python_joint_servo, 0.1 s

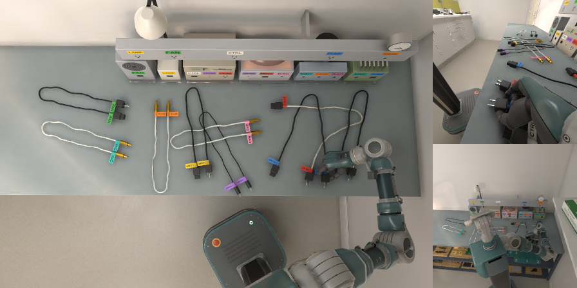R joints -32 47 35 87 101 -99 -61, 221 -418 857, -38 37 -85, 67 74 2, 13, tips 15 26 124, 16 66 125, 6 43 73, -10 40 65, -21 39 59. Torso joints 758. Base. Camera 386 -26 2125, 12 -7 -99, -49 -87 0
arm.servo_j([-0.558, 0.816, 0.611, 1.523, 1.756, -1.728, -1.072])
arm.gripper.move(0.013)
arm.move_thumb(0.015, 0.026, 0.124)
arm.move_index(0.016, 0.066, 0.125)
arm.move_middle(0.006, 0.043, 0.073)
arm.move_ring(-0.010, 0.040, 0.065)
arm.move_little(-0.021, 0.039, 0.059)
torso.move(0.758)
base.move(0.000, 0.000, 0.000)

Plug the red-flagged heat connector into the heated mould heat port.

arm.gripper.move(0.007)
arm.move_thumb(0.015, 0.029, 0.123)
arm.move_index(0.016, 0.064, 0.124)
arm.move_ring(-0.010, 0.040, 0.066)
